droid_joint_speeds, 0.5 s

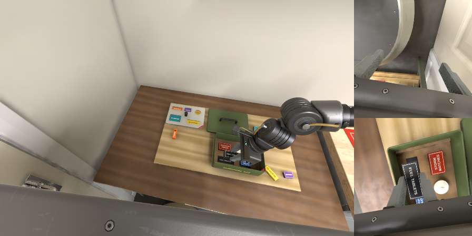R joints 82 44 -112 124 -50 -17 -103, 390 -190 913, 3 32 -95, 100 -8 0, 27. L joints -11 3 -11 22 0 -5 -1, 71 274 425, 9 0 -100, 21 98 2, 110. Torso joints 834. Camera 121 8 1519, 57 7 -82, 12 -99 0

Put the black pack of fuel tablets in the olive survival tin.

[-0.20, -0.10, -0.03, -0.21, 0.15, -0.09, -0.17, 0.78, 0.00, 0.00, 0.00, 0.00, 0.00, 0.00, 0.00, 0.00, 0.000]
